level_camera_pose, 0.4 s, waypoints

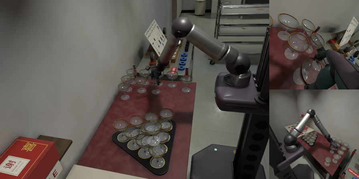R 73 858 1376, 0 100 0, -32 0 95, 75, tips 15 3 125, 24 92 126, 6 93 125, -10 40 62, -21 40 56. Base. Camera 960, -5 56 83, 100 9 0
R518715594500600500468500595075t500500500i500500500m500500500r500500500l500500500 B500500500

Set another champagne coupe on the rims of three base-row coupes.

R518706588500600500461500592060t501518500i499489500m500490499r500500496l500500497
